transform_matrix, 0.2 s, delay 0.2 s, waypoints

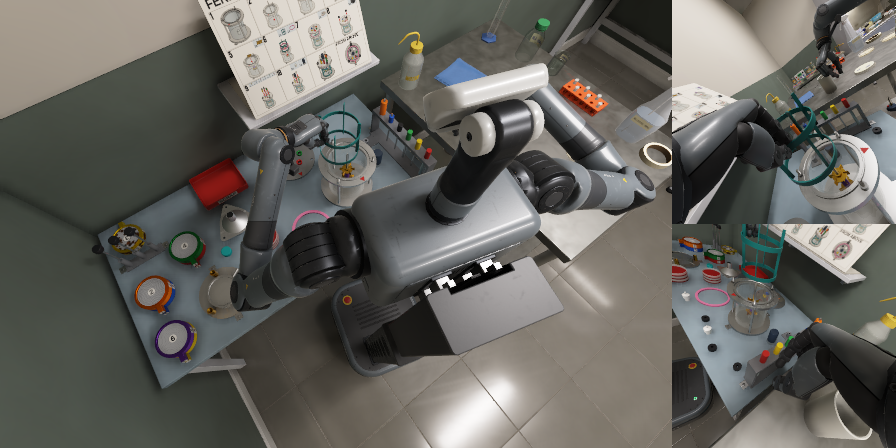R 387 -352 247, -20 15 -97, 74 68 -4, 3, tips 17 32 123, 25 61 125, 6 43 74, -13 40 67. L 461 87 313, 18 -41 -90, -38 81 -44, 0, tips 15 -41 122, 24 -52 125, 6 -55 124, -13 -42 57. Base. Camera -102 236 1043, 38 -12 -92, -34 -94 -2
right matrix: -0.649 0.735 -0.198 0.387 0.720 0.677 0.154 -0.352 0.247 -0.043 -0.968 0.247; gripper: 0.003; thumb: 0.017 0.032 0.123; index: 0.025 0.061 0.125; middle: 0.006 0.043 0.074; ring: -0.013 0.040 0.067
left matrix: -0.908 -0.380 0.178 0.461 -0.419 0.812 -0.406 0.087 0.010 -0.444 -0.896 0.313; gripper: 0.000; thumb: 0.015 -0.041 0.122; index: 0.024 -0.052 0.125; middle: 0.006 -0.055 0.124; ring: -0.013 -0.042 0.057
base: 0.000 0.000 0.000

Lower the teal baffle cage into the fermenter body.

right matrix: -0.651 0.736 -0.184 0.386 0.721 0.676 0.150 -0.351 0.235 -0.035 -0.971 0.248; thumb: 0.017 0.033 0.123; middle: 0.006 0.044 0.074
left matrix: -0.908 -0.377 0.186 0.446 -0.420 0.807 -0.416 0.060 0.007 -0.455 -0.890 0.278; thumb: 0.026 -0.081 0.096; index: 0.022 -0.023 0.109; middle: 0.006 -0.035 0.111; ring: -0.013 -0.042 0.056
